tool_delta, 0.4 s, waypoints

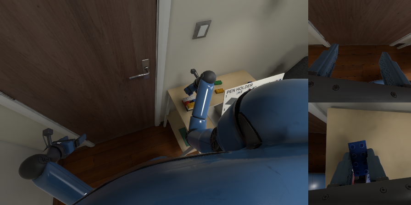R 248 647 520, -16 92 36, 85 -6 53, 30. L -415 613 174, -9 77 64, 99 0 13, 80. Base. Camera 748, 0 84 54, 100 0 0

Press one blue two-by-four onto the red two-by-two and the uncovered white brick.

R468463480495496525470 L501500500 B501500500
